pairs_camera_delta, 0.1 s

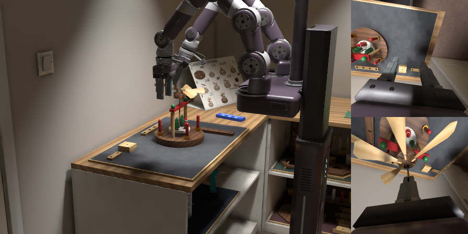R -6 -165 2115, -40 89 21, 11 27 -96, 3. L -44 -91 1868, 0 96 29, -49 25 -84, 57. Base. Camera 728, 0 -96 -28

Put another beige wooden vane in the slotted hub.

R: position x=+0 y=+6 z=+2 rotation rx=-0.1 ry=+0.0 rz=+0.1 grip=-3 | L: position x=+1 y=+0 z=+0 | base forward=+0 left=+0 turn_left=+0.0
